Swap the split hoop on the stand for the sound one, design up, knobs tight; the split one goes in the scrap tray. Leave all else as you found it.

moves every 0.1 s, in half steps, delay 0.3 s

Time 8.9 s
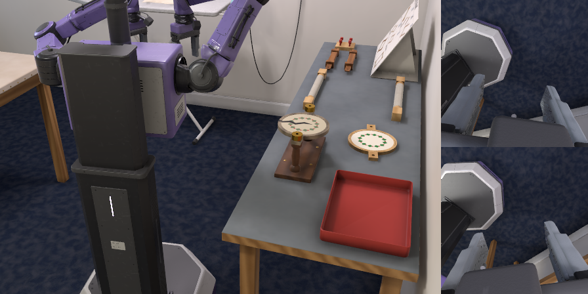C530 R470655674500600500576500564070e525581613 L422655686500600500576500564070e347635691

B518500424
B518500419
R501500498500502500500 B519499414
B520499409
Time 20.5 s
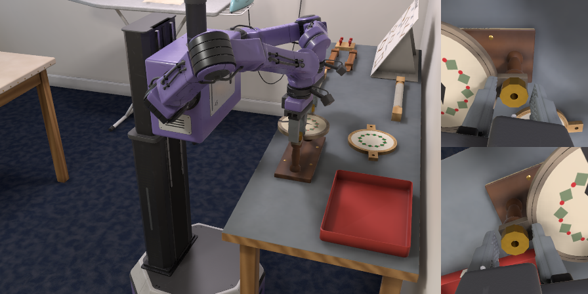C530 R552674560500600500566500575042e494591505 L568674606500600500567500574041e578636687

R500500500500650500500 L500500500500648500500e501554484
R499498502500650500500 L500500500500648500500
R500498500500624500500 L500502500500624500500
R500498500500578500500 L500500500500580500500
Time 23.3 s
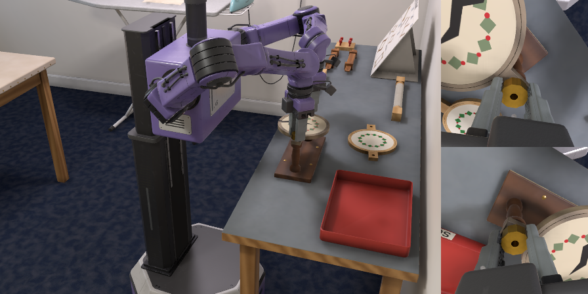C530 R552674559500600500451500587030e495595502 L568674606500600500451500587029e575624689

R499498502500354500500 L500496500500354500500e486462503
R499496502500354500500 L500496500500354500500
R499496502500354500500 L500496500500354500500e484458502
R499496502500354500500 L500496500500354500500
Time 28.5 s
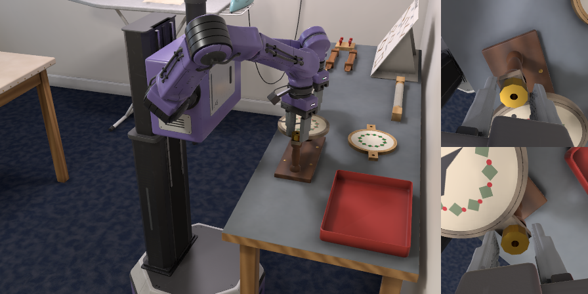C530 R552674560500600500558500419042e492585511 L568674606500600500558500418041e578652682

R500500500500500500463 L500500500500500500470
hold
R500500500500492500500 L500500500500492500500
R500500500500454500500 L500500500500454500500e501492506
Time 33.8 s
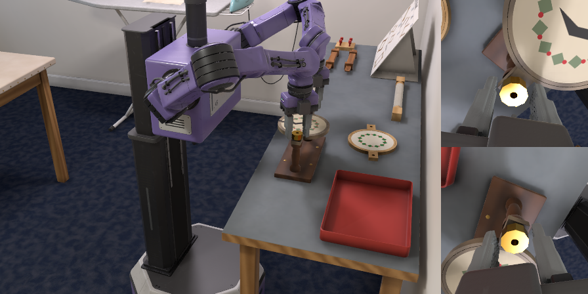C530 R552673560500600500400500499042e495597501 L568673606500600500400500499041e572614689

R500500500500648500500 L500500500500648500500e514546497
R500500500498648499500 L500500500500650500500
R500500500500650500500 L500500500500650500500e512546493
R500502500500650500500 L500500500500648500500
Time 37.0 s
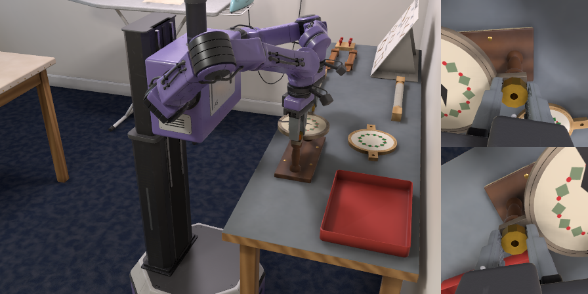C530 R552674559500600500537500593030e494593504 L568674606500600500537500593029e577631688

R499498502500352500500 L500498500500352500500
R500498500500352500500 L500498500500352500500
R500498500500350500500 L500498500500352500500e486454503
R500498500500350500500 L500498500500352500500
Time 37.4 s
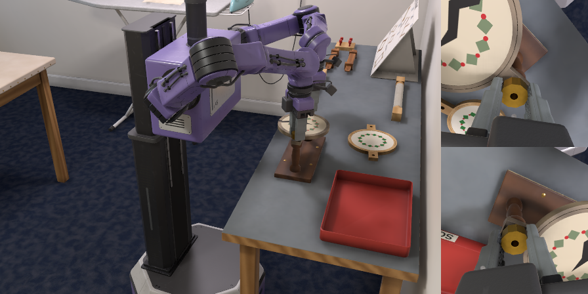C530 R552674559500600500456500590030e495595502 L568674606500600500455500589029e575624689

R499496502500350500500 L500498500500352500500e486460503
R499496502500352500500 L500496500500352500500
R499496502500352500500 L500496500500350500500e484458499
R499496502500352500500 L500496500500350500500
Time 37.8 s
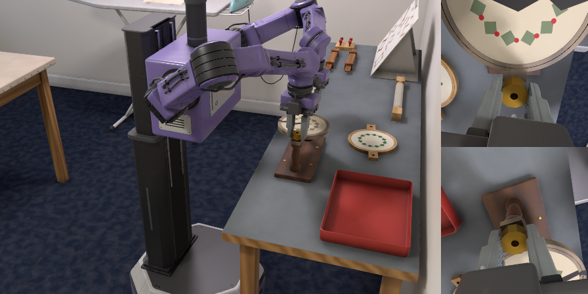C530 R552674559500600500404500527030e495597501 L568674606500600500404500527029e573616689

R499496502500350500500 L500496500500350500500e481456497
R499496502500350500500 L500496500500352500500
R499496502500350500500 L500496500500352500500e477454494
R499496502500350500500 L500496500500352500500
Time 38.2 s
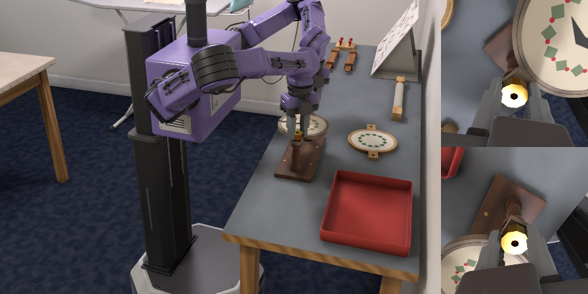C530 R552674559500600500415500447030e496598501 L568674606500600500416500446029e570609689

R499496502500376500500 L500496500500376500500e478458493
R499496502500420500500 L500496500500420500500
hold
hold
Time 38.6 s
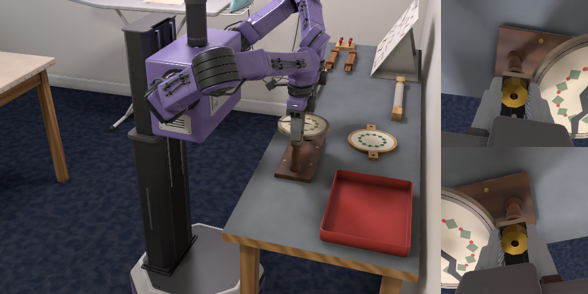C530 R552674559500600500482500402030e496599500 L568674606500600500481500402029e566601688

hold
hold
R499496502500500500512 L500496500500500500512
hold
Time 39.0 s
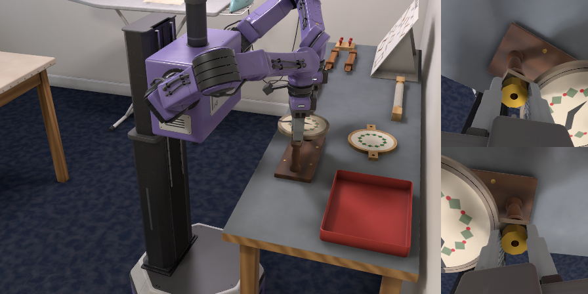C530 R552674559500600500497500400030e496599500 L568674606500600500498500400029e565600688

hold
hold
R501500498500508500500 L500500500500508500500
R501500498500546500500 L500500500500546500500
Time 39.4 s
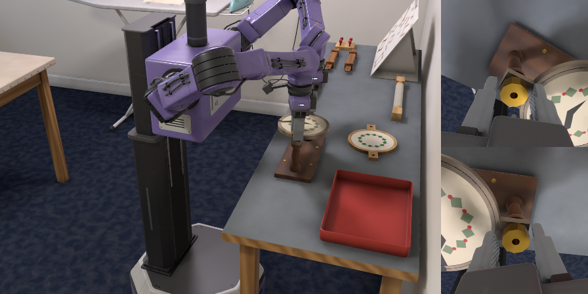C530 R552673560500600500498500400042e496599500 L568673606500600500498500400041e565600688

R500500500500588500500 L499500502500590500500e517534507
R500500500500624500500e497492505 L499502502500624500500
R500500500500638500500 L500502500500638500500
R500500500500642500500 L500500500500642500500e523548508
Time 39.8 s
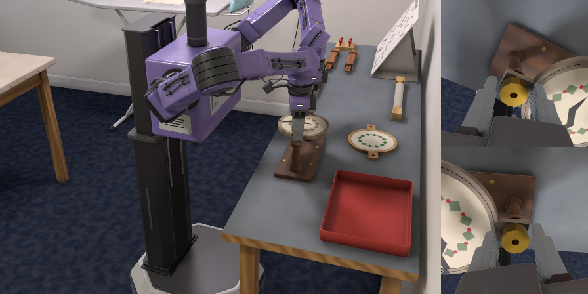C530 R552673560500600500478500402042e496599500 L568673606500600500478500402041e566601688

R500500500500644500500 L500500500500644500500
R500500500500644500500 L500500500500644500500e521548505
R500500500500644500500 L500500500500642500500
R500500500500644500500 L500500500500642500500e519548501
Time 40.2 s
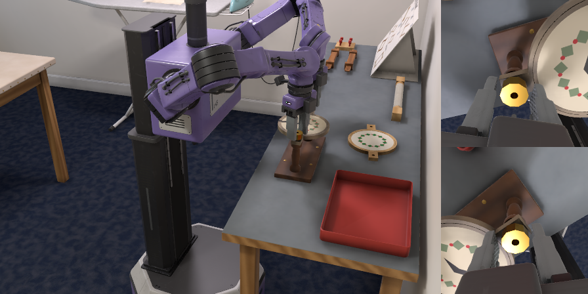C530 R552673560500600500416500446042e496598501 L568673606500600500416500446041e570609689

R500500500500644500500 L500500500500642500500
R498500499500644500500 L500502500500644500500
R500500500500642500500 L500502500500644500500e514542497
R499500502500642500500 L500502500500644500500
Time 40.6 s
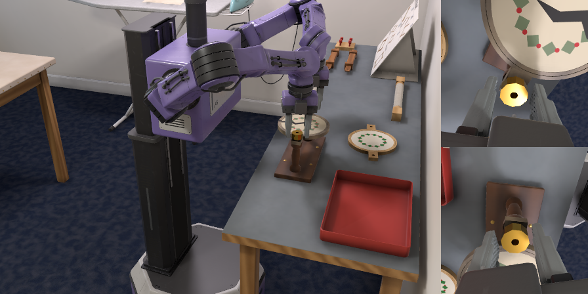C530 R552673560500600500403500524042e495597501 L568673606500600500403500524041e573617690

R500500500498642499500e495486511 L500500500500644500500e512546496
R500500500498644499500 L500500500500642500500
R500500500498644499500 L500500500498642499500e509544497
R499500502500644500500 L500500500498642499500
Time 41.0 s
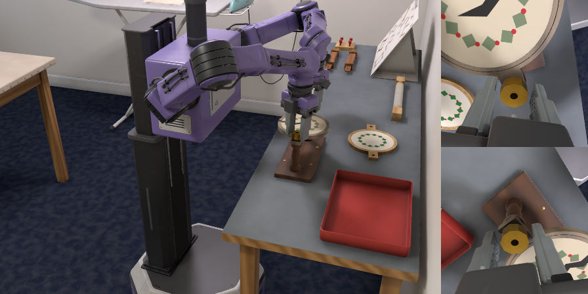C530 R552673560500600500450500586042e495595502 L568673606499600500450500587041e575623689

R500500500500644500500 L500500500498644499500e509550494
R500502500500644500500 L500500500500644500500
R500502500500644500500 L500502500500644500500
R500500500500644500500 L500500500500642500500e507546490
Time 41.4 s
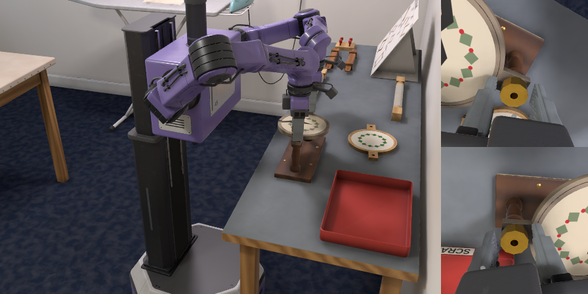C530 R552673560500600500528500596042e494593504 L568673606500600500528500596041e577630688

R500500500500644500500 L500502500500642500500
R498500499500644500500e493480517 L499500502500642500500e505552486
R500500500500642500500 L500500500500644500500
R500500500500642500500 L500500500500644500500
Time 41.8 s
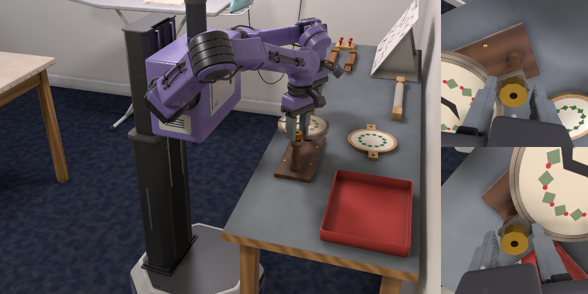C530 R552673560500600500589500546042e494591505 L568673606500600500589500546041e578638687

R500500500500642500500 L500500500500644500500e501552481
R500500500500644500500 L500502500500642500500
R500500500500636500500 L498502499500636500500
R500500500500600500500 L500502500500598500500
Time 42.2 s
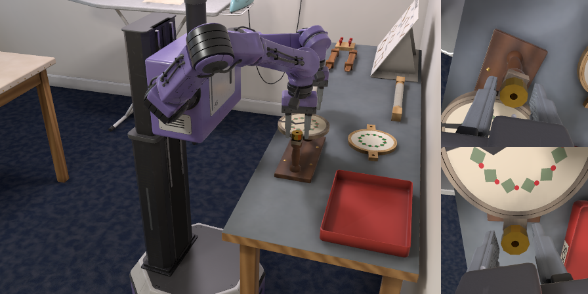C530 R552674560500600500595500468042e493588508 L568673606500600500595500467041e578646684

hold
R498500499500520500500
R498500499500504500460 L500500500500504500460
R498500499500500500460 L500500500500500500460
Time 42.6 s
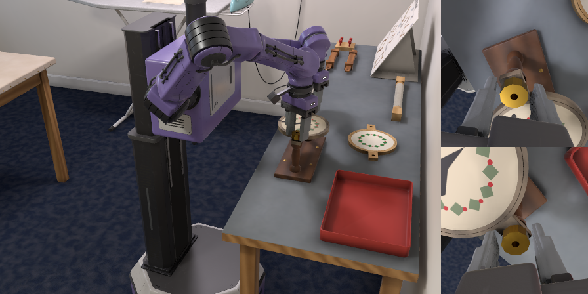C530 R552674560500600500558500419042e492586510 L568674606500600500558500419041e578652682

R500500500500500500470 L500500500500500500463
hold
R500500500500492500500 L500500500500492500500
R500498500500456500500 L500498500500456500500
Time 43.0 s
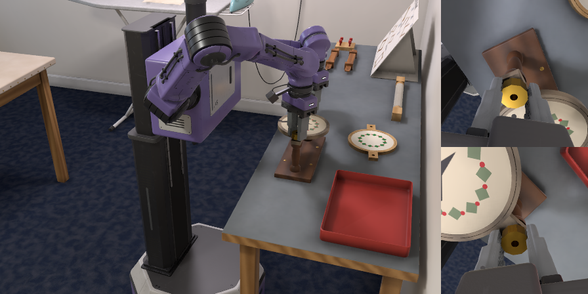C530 R552674559500600500556500417030e492586510 L568674606500600500557500417030e578652682

R500498500500414500500 L500498500500414500500e502472511
R500498500500380500500 L500498500500380500500
R500498500500366500500 L500498500500366500500
R500498500500362500500 L500498500500362500500e499450519
R500498500500362500500 L500498500500362500500
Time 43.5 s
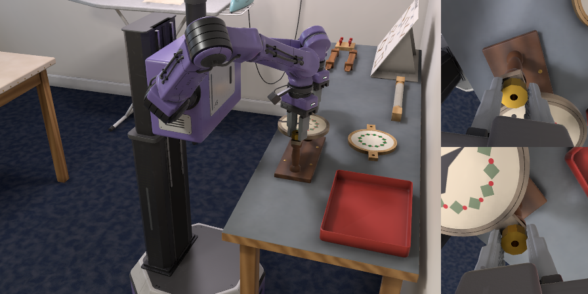C530 R552674559500600500577500436030e492588509 L568674606500600500577500436030e578649683

R500498500500362500500 L500498500501362498500e499454512
R499498502500362500500 L500498500500362500500
R500498500500360500500 L500498500500362500500
R500498500500360500500 L500498500500362500500e494452508
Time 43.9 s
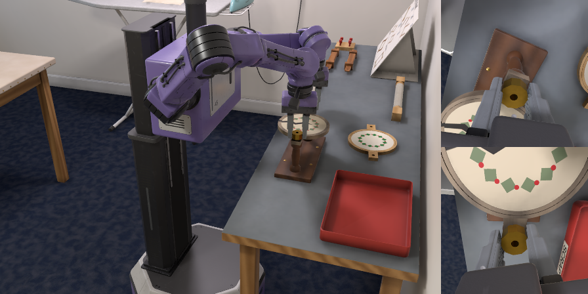C530 R552674559500600500600500507030e493591506 L568674606500600500600500507030e578641686

R500498500500360500500 L500498500500362500500
R500496500500362500500 L500496500500362500500e493458503
R500496500500362500500 L500496500500362500500
R500496500500362500500 L500496500502362501500
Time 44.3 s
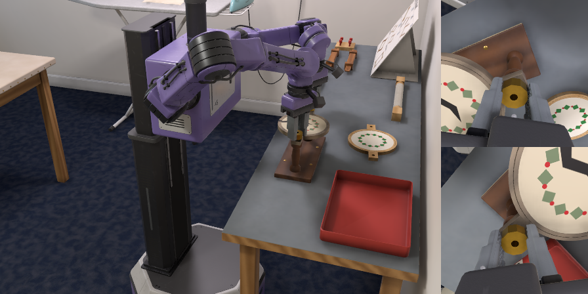C530 R552674559500600500566500575030e494593504 L568674606500600500566500575029e577633688

R500496500500360500500e501504496 L500496500500362500500e491456503
R500496500500360500500 L500496500500362500500
R500496500500360500500 L502496501500362500500e489462505
R499496502500362500500 L502496501500362500500
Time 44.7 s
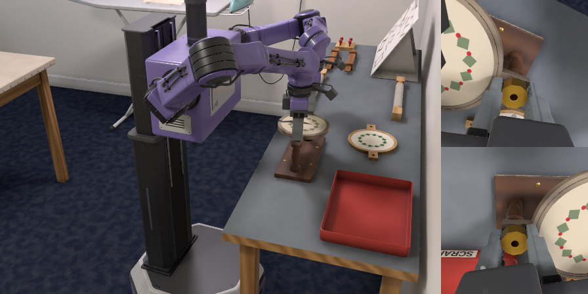C530 R552674559500600500494500600030e495595503 L568674606500600500494500600029e576626689

R499496502500362500500 L502496501500362500500e487460501
R499496502500362500500 L502496501500362500500
R499494502500360500500 L502496501500362500500e486458500
R499494502500368500500 L500496500500368500500
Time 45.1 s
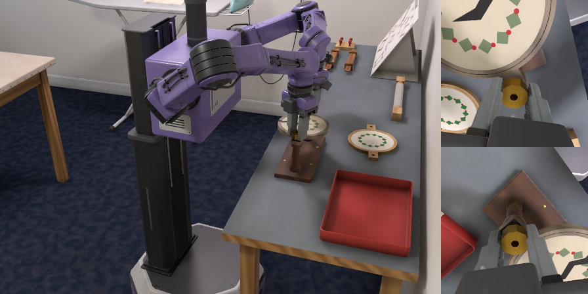C530 R552673559500600500425500566030e495596502 L568673606500600500426500567029e574620689

R500496500500404500500 L499496502500404500500
R500500500500446500500
L500498500500482500500
R500500500 L500500500
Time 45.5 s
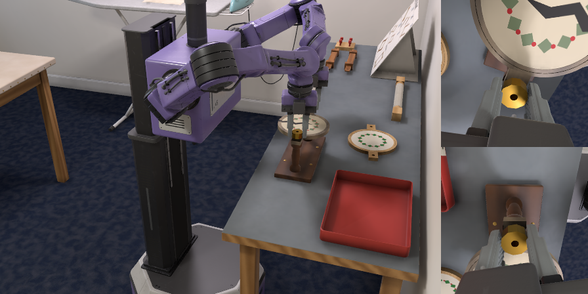C530 R552673560500600500400500496030e495597501 L568673606500600500400500497029e572613689

hold
hold
R497486498500510500500 L503482507500506500500
R494474494500522500500 L506468516500510500500e493502517
